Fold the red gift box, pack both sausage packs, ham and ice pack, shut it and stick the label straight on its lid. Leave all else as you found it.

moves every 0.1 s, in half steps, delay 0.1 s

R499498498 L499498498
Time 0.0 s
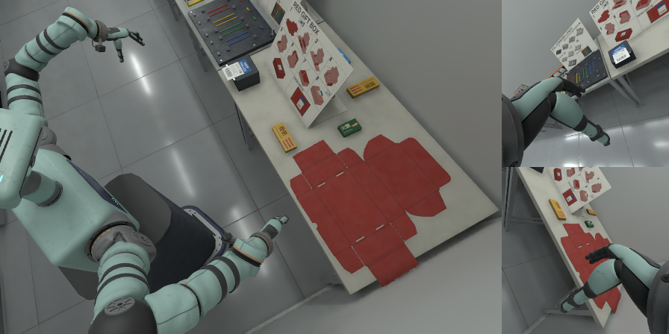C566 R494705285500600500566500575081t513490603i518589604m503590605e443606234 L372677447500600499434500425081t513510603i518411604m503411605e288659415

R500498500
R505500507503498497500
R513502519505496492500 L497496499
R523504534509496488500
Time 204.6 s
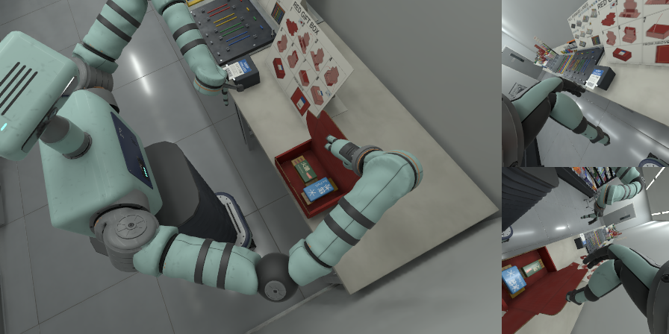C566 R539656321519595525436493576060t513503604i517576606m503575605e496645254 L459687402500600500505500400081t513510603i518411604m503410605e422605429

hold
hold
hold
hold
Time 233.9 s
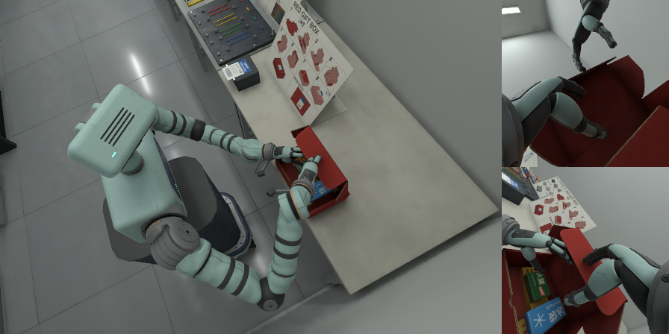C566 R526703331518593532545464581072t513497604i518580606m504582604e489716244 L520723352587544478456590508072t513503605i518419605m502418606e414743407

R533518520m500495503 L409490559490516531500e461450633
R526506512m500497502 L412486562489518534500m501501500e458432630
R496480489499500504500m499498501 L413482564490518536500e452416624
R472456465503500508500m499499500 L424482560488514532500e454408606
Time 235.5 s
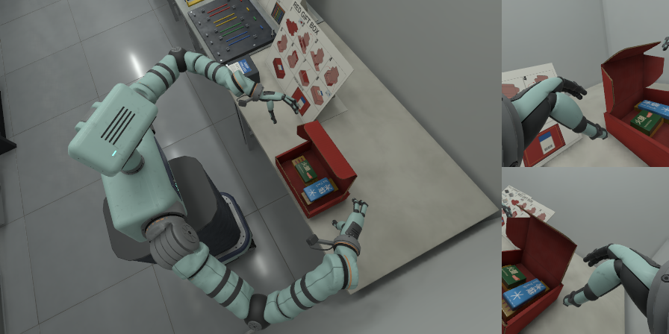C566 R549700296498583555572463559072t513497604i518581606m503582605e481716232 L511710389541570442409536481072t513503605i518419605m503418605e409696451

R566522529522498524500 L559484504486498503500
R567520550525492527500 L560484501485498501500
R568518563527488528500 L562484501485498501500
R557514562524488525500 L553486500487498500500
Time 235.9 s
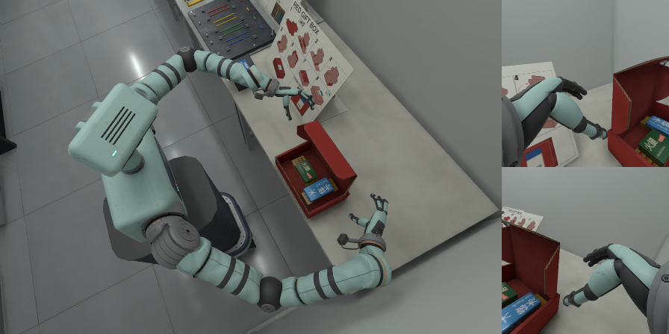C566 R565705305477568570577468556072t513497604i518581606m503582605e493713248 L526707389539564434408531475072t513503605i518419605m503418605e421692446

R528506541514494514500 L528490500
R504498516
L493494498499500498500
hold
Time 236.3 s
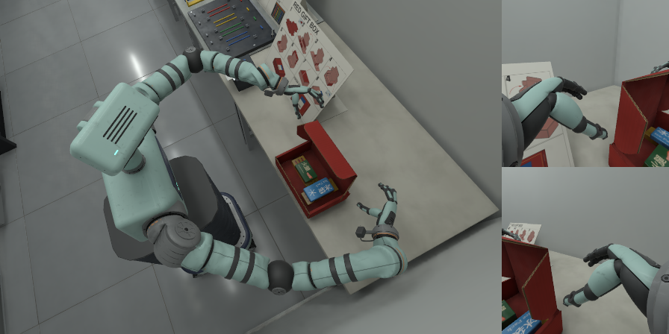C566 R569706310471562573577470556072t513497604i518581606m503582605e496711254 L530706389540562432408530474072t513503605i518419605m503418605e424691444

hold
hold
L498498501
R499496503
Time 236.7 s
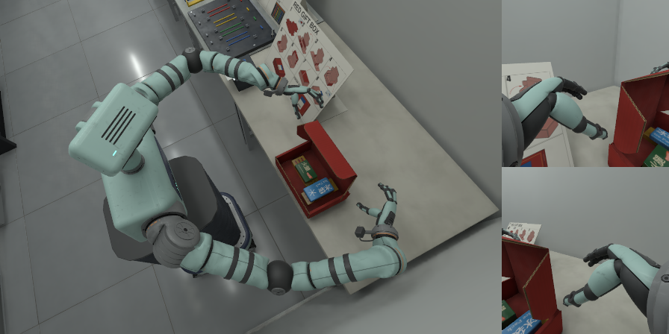C566 R569706310471562573577470556072t513497604i518581606m503582605e496711254 L530706389540562432408530474072t513503605i518419605m503418605e424691444

L496498499
hold
hold
R470498524t500501500m500499500 L500500464501500502500i500501500m500501500
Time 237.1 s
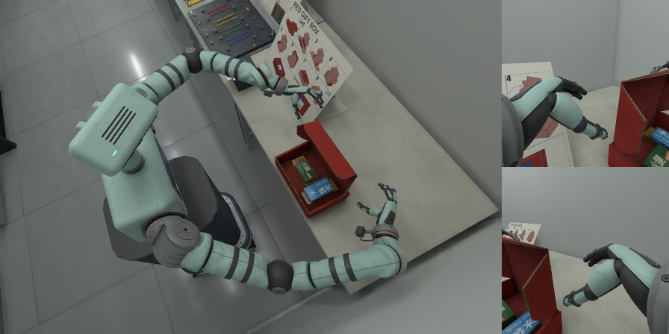C566 R569706310471562573577470556072t513497604i518581606m503582605e496711254 L530706389540562432408530474072t513503605i518419605m503418605e424691444

R444500546499500503500t500507500i499495500m500493500 L502500431499500503500t500494500i500507500m500507500
R446502545499502504500t500512500i499490500m500488500e479538501 L503500433497498503500t500489500i500512500m500512500
R461502538501502508500t500512500i500490500m500488500 L505502449495498504500t500489500i500512500m500512500
R470502534500504511500t500511500i500491499m500488500 L509504461491496505500t500490500i500512500m500512500
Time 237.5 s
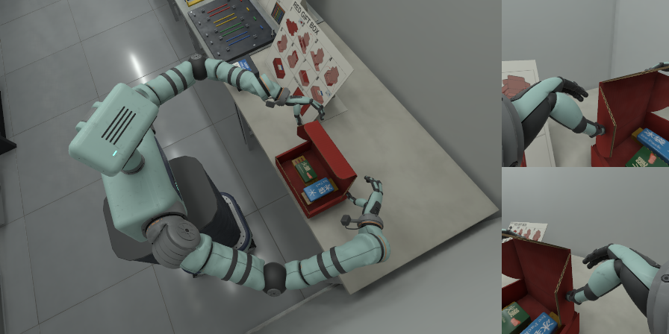C566 R560707318471562573578472555055t513505605i517574606m503573605e492717253 L531707377539562432408528473056t513496605i518428605m503427605e429696440

R478504534498506513500t500511500i500490500m500488500 L511504466488494509500t500490500i500512500m500512500
R483504530501506515500t500511500i500489500m500488500 L511502471488492509500t500490500i500512500m500512500
R486502526501508515500t500510500i500488500m500489500 L510502475488490509500t500490500i500511500m500511500
R489500523500508513500t501504500i500494500m500495500 L508500482490490508500i500501500m500505500
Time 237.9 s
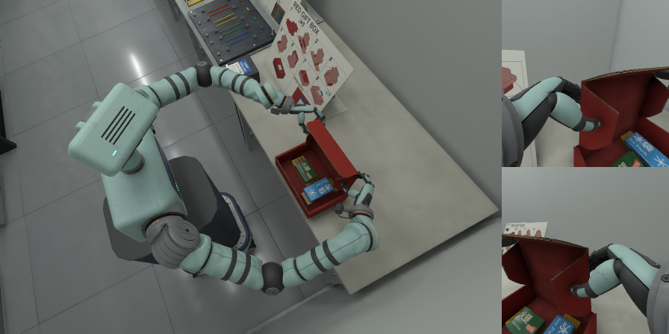C566 R556708325467558574583480552031t512517605i518561606m503558605e491720253 L534708370538559429408519467031t511485605i518441606m503442605e433700434

R492498518500508511500t501496500i500494500m500496500 L507498485491492505500t501500500i500502500m500500499
R490498514500506506500t502506499i500495499m500498499 L503498486494494502500t503489497i500510497m500503498
R488498509504506501500i500496499 L498500488499496496500t503487496
R476504498511502483500t502512498i500496499m500498499 L482506485508498480500t503488497m500505499
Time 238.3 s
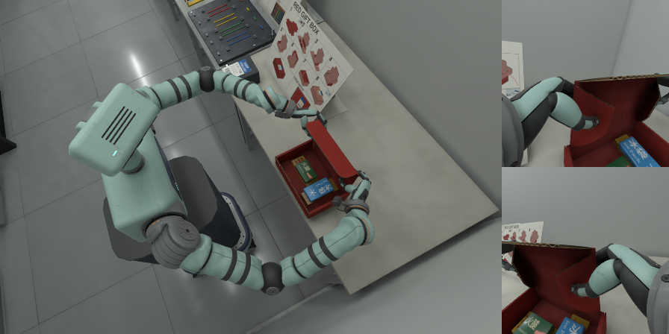C566 R555708328468556576587486547023t511518604i518554605m503553605e490720254 L536709367540556428409514461021t511480604i518446605m503446604e436702430

R462510488519500463500t502510498i500496499m500497499 L463512481517500464500t501491498i499508498m500504500
R456514484522500456500t501509498i500494498m500496499 L454516479520500456500t500493499i499509498e459580487
R457518482522500456500t500508498i500493498m500496499 L454520479521500454500t499492498i499511497m500504499
R457526482522500456500t500509498i500493498m500496499e427568529 L456526480522500456500t499491498i500512497m501505499
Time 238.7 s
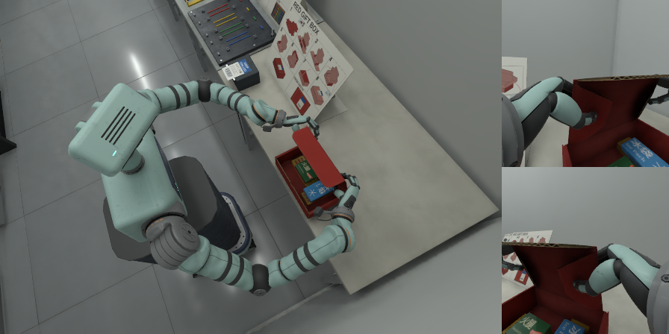C566 R548711326482552584580458543014t513525604i518552604m503551604e480732253 L529711363555552435417542463011t513473603i517449605m503449604e430715428

R456532480520500456500t500509498e424564536 L456534480520500456500t500490497i500512496m501506498
R456540480521500458500t500510497i499494498m500496499 L455542480518502457500t500490497i499512496m500506498
R461544480520500461500t500510497i499494498m500496499 L456546480520502461500t500490497m500505499
R476528487513500476500t500510497i499494498m501495499 L472532489513500476500t499495499i499506499m500503500
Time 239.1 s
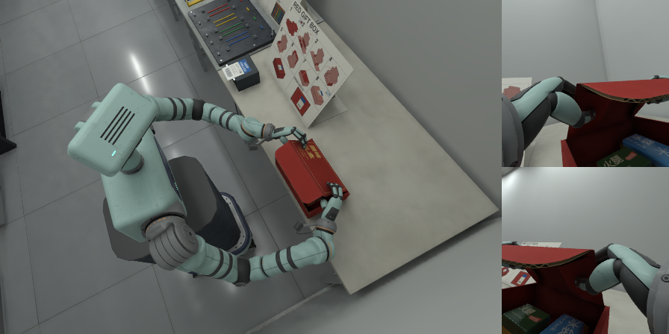C566 R539719322498541591562429533005t513530603i517547603m503548604e464746259 L521718359570541441435571472003t512470602i517455604m504453603e418734419

Rt500506498i500496499m501496499 Lt500498500i500503500m500502500
R497500499499498498500t500501500i500500501m500498500 Lt500501500i500501499m500501499
Rt500498501i501502502m500499500 L497502499t500502500i500500499
Rt500497501i500503501 L497502499502500499500t500502501i500499500m500501500
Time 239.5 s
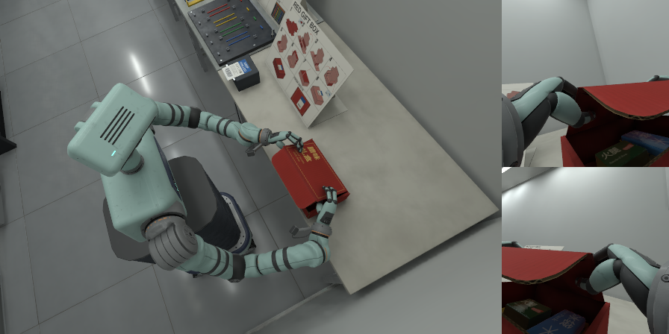C566 R537721321500538592557424531005t512529603i517547604m504548605e459749262 L519721358573538443440576474006t511472603i517454604m504453604e412740414

Lt501502501m500500501
Ri500501500m500499500 Li500499501
Rt501500500 Lt502500500
Rm500499500 Lt501500500m500500499
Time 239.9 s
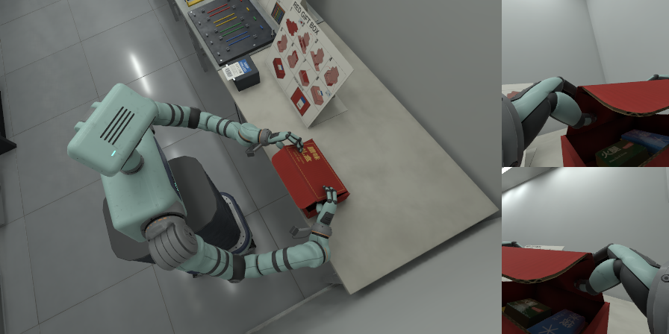C566 R537721320500538592557424531011t511525604i518549605m504548605e459748262 L519721358573538443440576475012t511476604i517452605m504451605e412741413

Rt501500500 Lt501500500
Ri500501500 Lt501500500m500501500
Rt501500500 Lm500501500
R499498503m500499500
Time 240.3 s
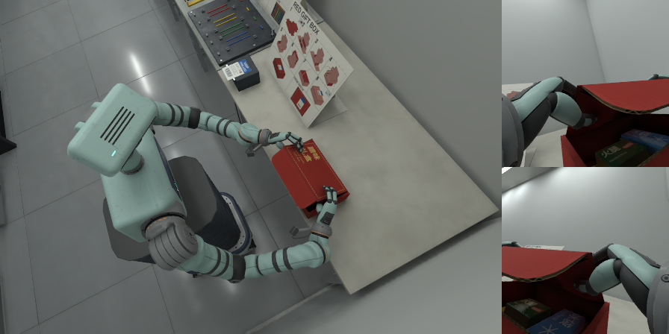C566 R537721320500538592557424531012t511524604i518550605m504549605e459748262 L519721358573538443440576475014t511477604i517451606m503450605e412741413

hold
hold
R501492491m500499500
R503486480501500497500t500501500m500499500
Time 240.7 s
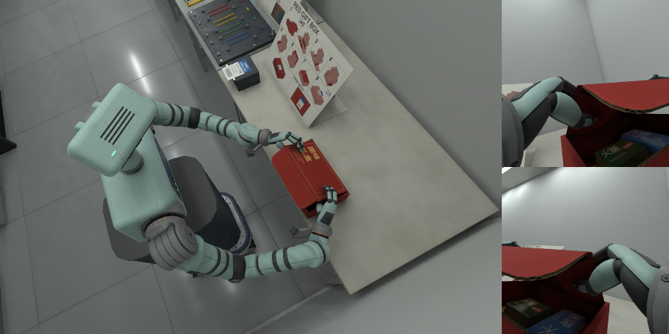C566 R537721320500538592557424531014t512523604i518550605m504549606e459748262 L519721358573538443440576475014t511477604i517451606m503450605e412741413

R505484468t500500499i500501500m500500499
R508484457t500499500i500502500m500502500 Lt501500500
R513484442t500499500i500503500m500503500
R513484436497500499500t500498500i500503500m500504500
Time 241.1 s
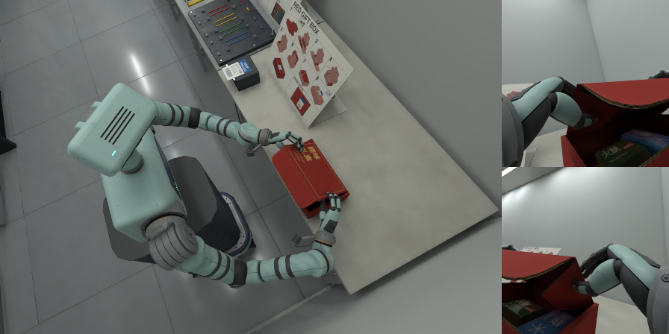C566 R539719312500538593556423531017t511522604i518551605m504550605e460747258 L519721358573538443440576475015t511478604i517450606m503449605e412741414

R496480461480498497500t501494500i500507500m500510500
R479474495461494497500t501489500i500512501m500515500e521468446
R470470511451494499500t501486500i500517501m500516500e527458441 L498498501
R468472512450494497500t500483500i500518500m500518500
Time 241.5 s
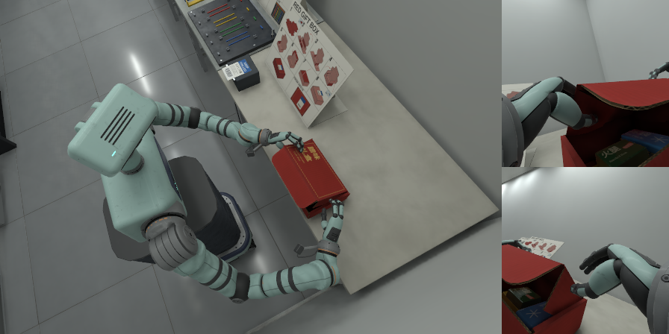C566 R538715306499556583554430548035t512514605i518561606m504562606e464742247 L519721358573538443440576475016t511478605i517450606m503450605e412741414

R468474512450492497500i500514500m500514500
R468474512451492499500t500493500
R468478516452496498500
R463484526456498497500
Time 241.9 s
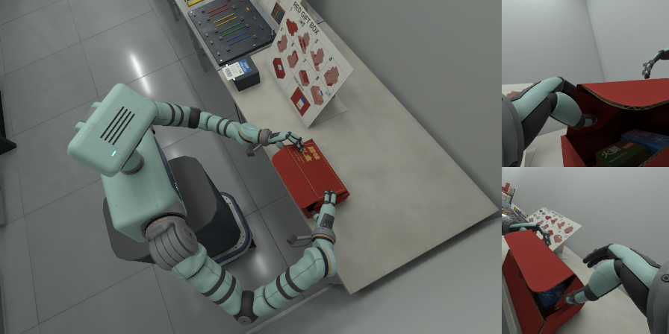C566 R531711308496583556550453573066t512500605i518578606m504578606e471728234 L519721358573538443440576475016t511479605i517450606m503450605e412741414

R455494546462504495500e536454493
R450502567469512492500e537470514
R447506581475516490500e545476530
R450512584478518491500e551480547
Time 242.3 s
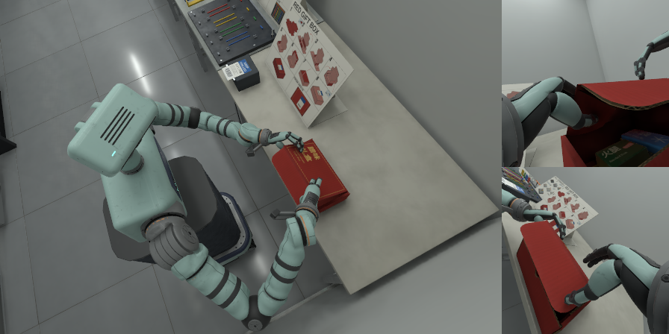C566 R522711318503595531553472580067t512499605i518578606m504579606e479717231 L519721358573538443440576475016t511479605i517450606m503450605e412741414

R463520580482520492500e548490561
R479524570486518490500e537504567
R495528555497512491500e517524558
R507530542505506492500t501504501m500499500
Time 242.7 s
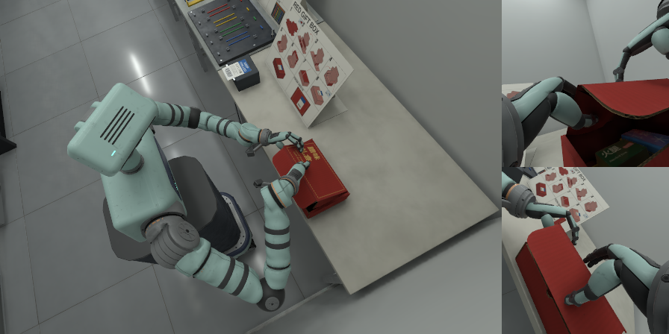C566 R516717334513597518562478575068t512499605i518579606m504579606e489715243 L519722358573538443440576475016t511479605i517451606m503450605e412741413

R522524530513502489500t501508501i500497500m500498500
R530516519518500485500 L497496499
R517518506516500486500 L490506495504500492500
R499524498509500490500t501507500i500498500m500498499 L484516491505500485500
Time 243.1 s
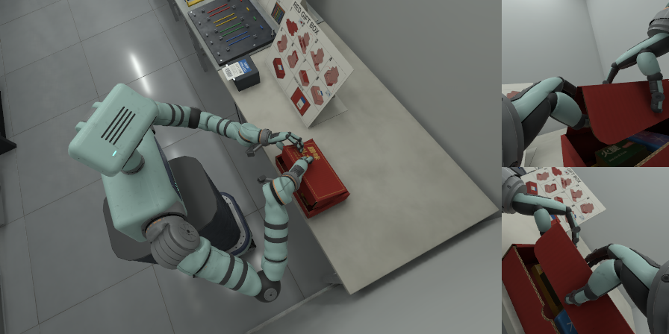C566 R521722340522594526561466572064t513500605i518576606m504577606e486723248 L519722358573538444441577475016t511479605i517452606m503450605e412741414

R490526495505500496500t500499500i500503500m500502500 L482522492506502483500m500501500
R490524495504500499500 L485522493509502484500
R495514498t500499499 L490514495505500490500
hold
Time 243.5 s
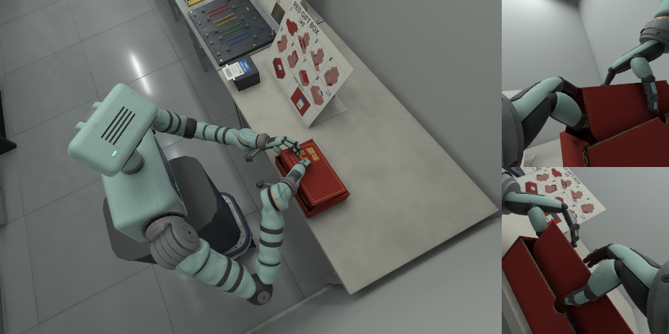C566 R520727340525592530560461570069t513497604i518579606m504578606e480729246 L516726357577533445450584480018t511479605i517450606m503448606e406747405

Rt499504500
Rt499505501 L497500499500500500500
Rt499505501i500500499
Rt499506501 L496498501i500502499m500503499
Rt499507501 L493492511t500499500i500501500m500501500
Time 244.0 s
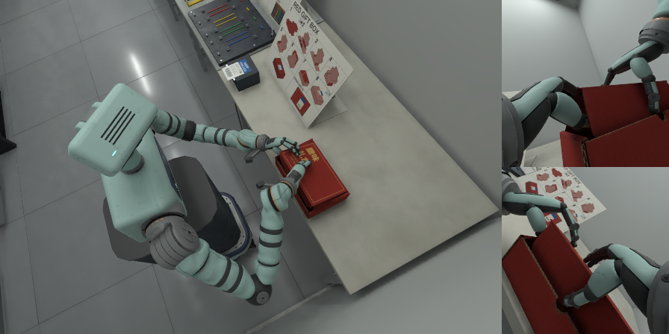C566 R520728340525592530560461570070t513496604i518579605m504579606e480729246 L516727357578532445451585480018t511479605i517449606m503448606e405748403

Rt499508501i500499500 L489486521t500501500i500499500m500499500
L477484536t500501500
R498498501t498507501 L467484548t500502500i500497500m500497500
Rt498506500 L452486560500498500500t500502500i500497500m500497500
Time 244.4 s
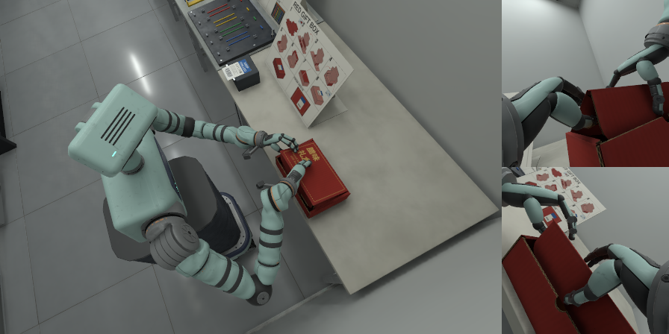C566 R520727339525592530560461570068t513499604i518580605m504579606e480729246 L513725361577532445451585480021t511481605i517449606m503447606e403747408

R498498501498500501500i500497501 L441488571503494501500t501505500i500492500m500493500
R496500501483500512500 L434488577507490502500t501509500i500487499m500489499
R494502500469498526500m500499499 L430488581508486504500t501509500i500487499m500488499
R494506500463498533500i501496501 L429488586508484504500t501505499m500492499
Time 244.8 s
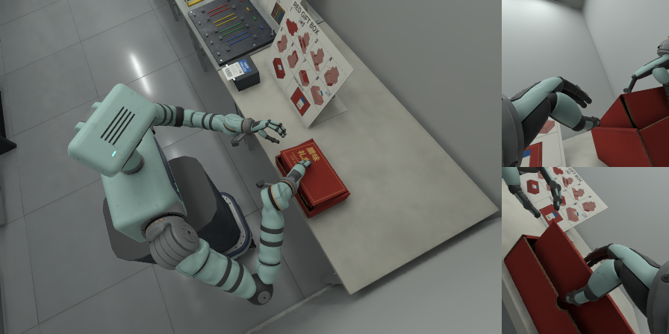C566 R519728339521594525561467572067t513501604i517581605m504580605e482727247 L501723376579534450451585480033t512486605i517441606m503440606e390744421

R496508499462500531500i501495501m500497500 L429488586510482503500t501500500e413470542
R497504499475500520500 L428488584510482503500m500499500e411466535
Rt499504501m500495501 L428488582510484503500e409466525
Ri500495501 L428488582510484503500e409466514
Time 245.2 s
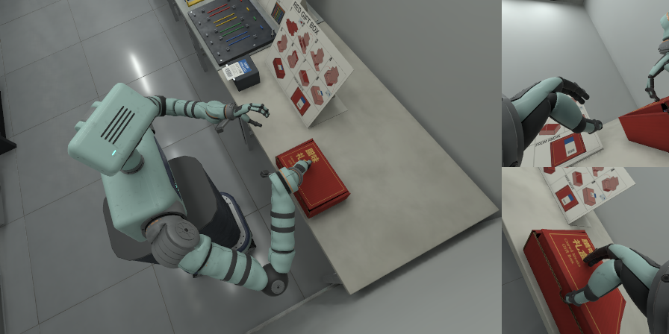C566 R518729339502600502565497576067t513501604i518580605m503581605e493716253 L486721395584540462450584480045t512490605i518432605m503432605e371737431

Rm500495500 L430488581510482503500e410466505
Rt498503500m500496500 L430488583510482503500e413464496
Rt498502500i500497500 L431488585510482503500e415464489
L431488585510482503500e420468480
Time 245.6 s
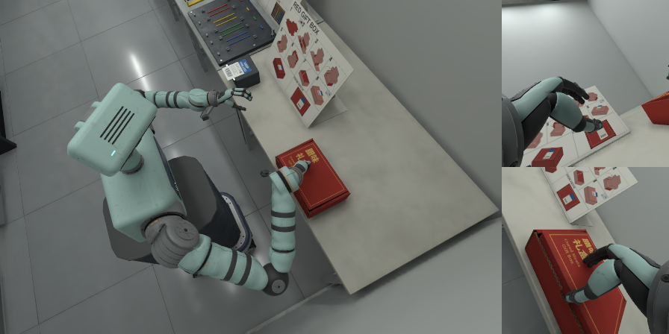C566 R518729338501600502564498576063t513502605i518578606m503578605e493716253 L471719414586545476450584480044t513489605i518432605m503432606e350729433

Rt499501500 L430490583510482503500e426470474
Ri500498500 L430490583510482503500
Rm500499501 L430488583510480503500
Ri500499500m500500501 L428488584510480503500
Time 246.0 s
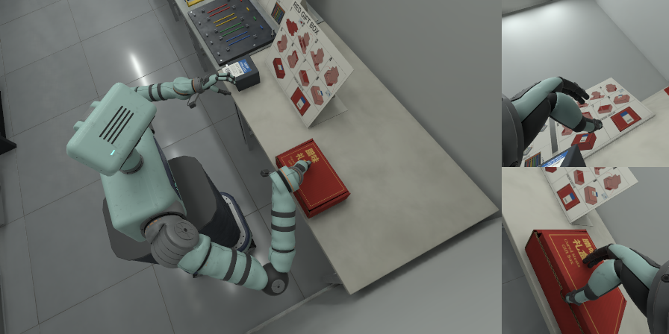C566 R518729339501600502564498576063t512501605i518577606m503577605e493716253 L456717433587548490451584480044t513489605i518432605m503432606e334721429

Rt499501500 L429490586510482503500
Ri500502499m500501500 L429490586510482503500
Rt499500500 L433490580510482503500
Ri500502500 L458494549507488502500
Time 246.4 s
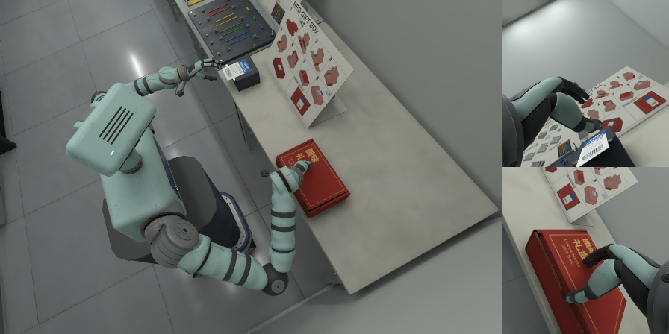C566 R518729338501600502564498576063t512501605i518576606m503577606e493716253 L440715451586551504451585479044t513489605i518432605m503432606e323715422

Rt500499499 L485498518
Rm501502500 L497498503
hold
hold
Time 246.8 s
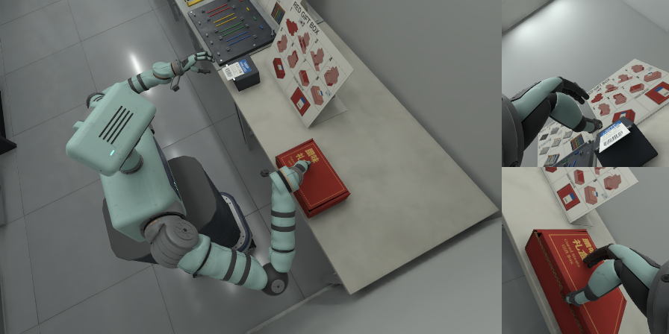C566 R518729338501600502564498576065t512500604i518578605m504578605e493716253 L435714458585551510451585479044t513489605i518432605m503432606e321714420

Rt501500501m500502500
hold
L499496496
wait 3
R497500499498500501500
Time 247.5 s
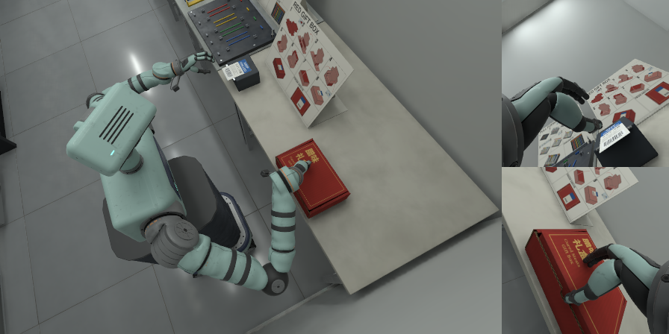C566 R518729338501600502564498576066t513500605i518578605m504579605e493716253 L435714458585551510451585479044t513489605i518432605m503432606e321714420

R497506499
R499510498498500501500m499501501
R499510498497500503500
R497510499
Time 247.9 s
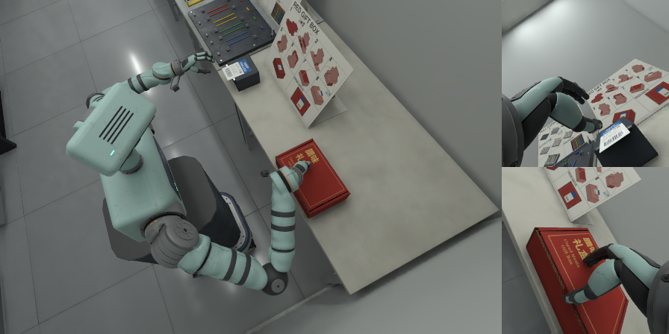C566 R518731338500600500564500576066t513500605i518578605m503579606e493716253 L435714458585551510451585479044t513489605i518432605m503432606e321714420

R499510498497500503500
R499510498m500501500
hold
R501498497500500500500m500500501
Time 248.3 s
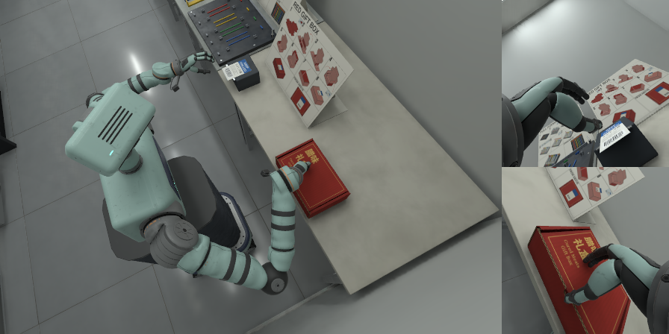C566 R517732339500600500564501576066t513500605i518578605m503580605e493717253 L435714458585551510451585479044t513489605i518432605m503432606e321714420

hold
hold
hold
hold
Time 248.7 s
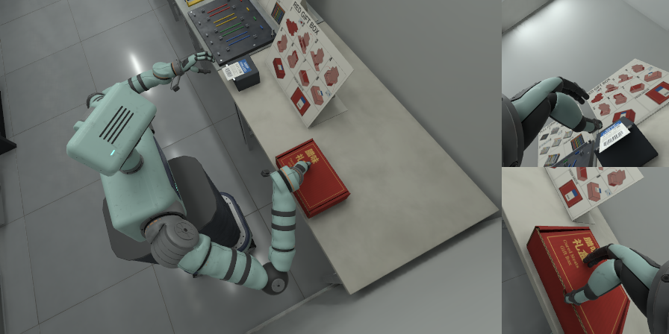C566 R518732339500600500564500576066t513500605i518578605m503579605e493717253 L435714458585551510451585479044t513489605i518432605m503432606e321714420

hold
Rm501500500 L505532502t500495500i500505500m500505500
L514566508i500510500m500511500
L519572510t500495500i500505500m500505500
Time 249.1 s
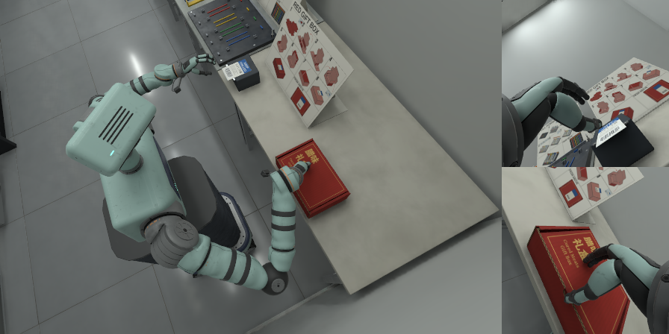C566 R518732338500600500564500576066t513500605i518578605m503579605e493716253 L436719458585551510451585479040t513487605i517435605m503435606e322717419

L523564511t500495500i500505500m500506500
R497498499 L529546511t500495500i500503500
L533526514t500497499i500502500m500502499
Rm500499500 L533510516t501488497i500507498m500505498
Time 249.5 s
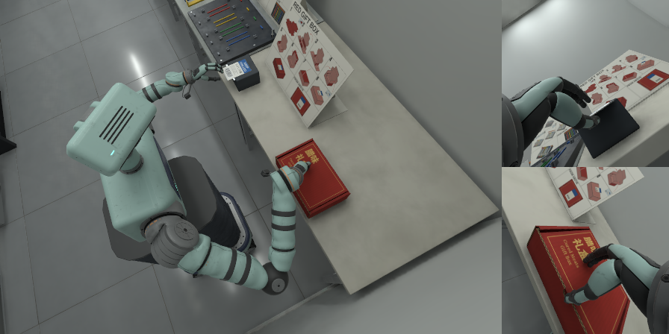C566 R518732339500600499565501576066t513500605i518578605m504579605e493716253 L442732461585551510452585479027t513481605i517442605m503442606e330728417

L531500514t500498500i500501500m501500500
L517496506m500499501
L504496501m500498501
hold
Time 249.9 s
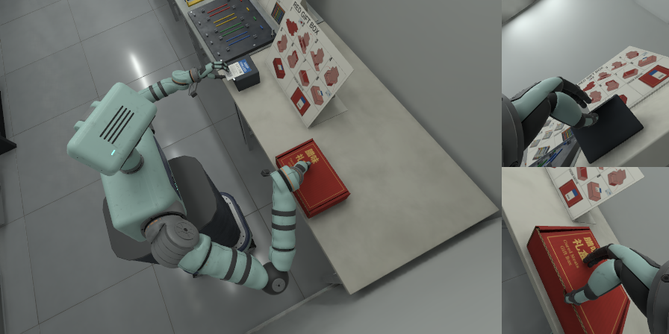C566 R518732339500600499564501576066t513500605i518578605m504579605e493716253 L447733464585551510451585479022t513478604i517443605m504443605e335729421

hold
R510482492504480499500t500501500i500498500m500497500 Lt500496500i500502500m500503500
R518464485508460497500t500507500i500492500m500491500 Lt500494500i500504500m500505500
R523458481509452497500t500510500i500489500m500488500 Lt500494500i500504500m500505500
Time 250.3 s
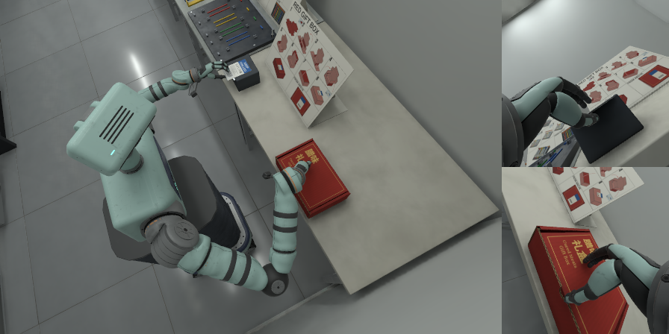C566 R520728337501600502552498585061t513502605i518575606m504575605e493715251 L447733464585551510451585479018t513475605i517445605m503445605e335729422

R523458481509452497500t500510500i500489500m500488500 Lt500494500i500505500m500506500
R528460477509454495500t500509500i500489500m500488500e502490495 Lt500495500i500505500m500506500
R535464472506454493500t500509500i500495500m500495500e506490500 Lt500495500i500505500m500506500
R544472463502452493500t500509500i500494500m500495500e511480500 Lt500495500i500505500m500506500
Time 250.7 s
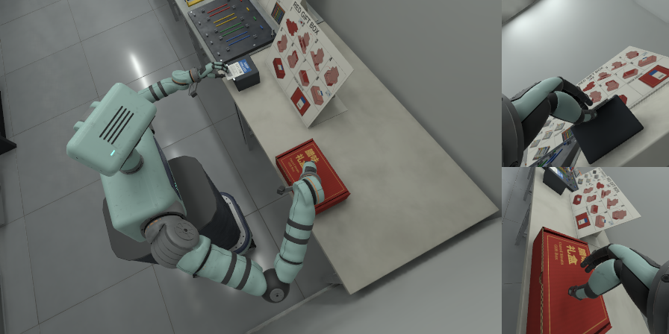C566 R525721333502600508523492597037t513513605i518563606m504562605e493713249 L447733464585551510451585479007t513470605i517450605m503451606e335729422

R554478450497452491500t500501499i500496499e514474503 Lt500495500i500505500m500506500
R564482442494454489500t500506498i499491498m500495499 Lt500497499i500505500m500501499
R569486439493454488500t500502500i500499500m500499500 L497496497t500497499m500503499
R568486437493454488500t500508499i500497500m500499499 L492480495t500491497i500503498m500505497
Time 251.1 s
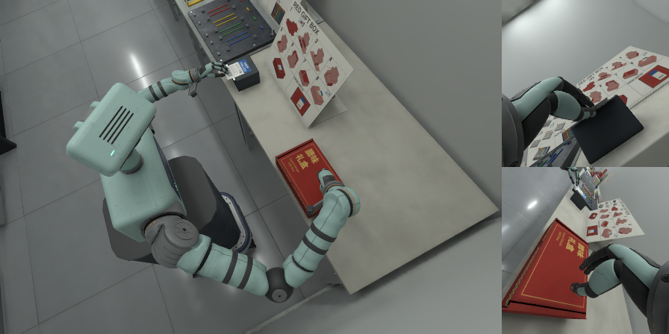C566 R540716321507600507483494598024t513520604i517556604m504557605e497705250 L447733464585551510451585479000t513467605i518455606m503453606e335729421

R563486441491458488500t499499501i500503501m500501501 L485462493t501486495i499507496m501507497
R539490460495474491500t499499500m500501500 L478444491t502483493i499509495m501507496
L470430488
Rt500499500 L479422490m500506497
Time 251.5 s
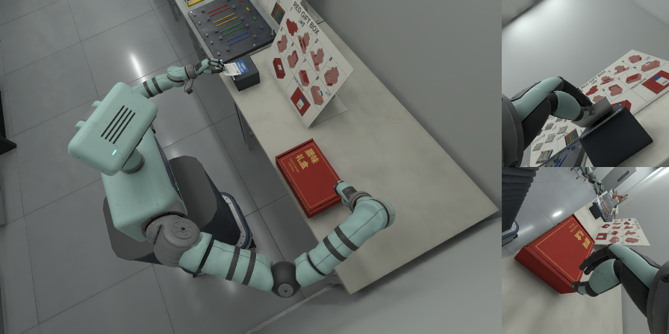C566 R549715313510599507463498593025t513520604i518558605m504558605e500699252 L443722462585552510451585479000t513464604i517456604m504456605e329721424

R497498499497500499500 L495418493
L523432481t502486494
R501498502 L548452461
L563472441500498500500
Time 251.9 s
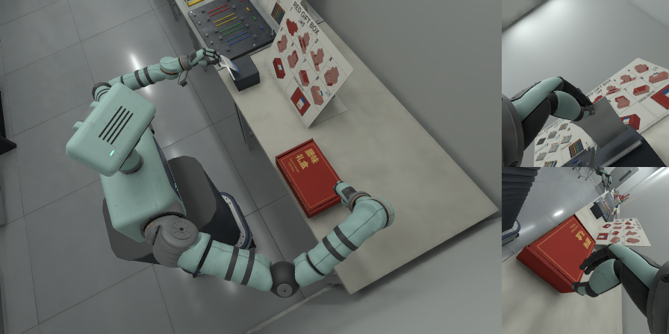C566 R549715313511599505463499593026t513520604i518559605m504558605e500699253 L446709459585552510451585479000t513464604i517456604m503456605e327711430

L569486426e554500544
L570494419e570508545
L570494419501500497500e580512545
L571494421e593524538
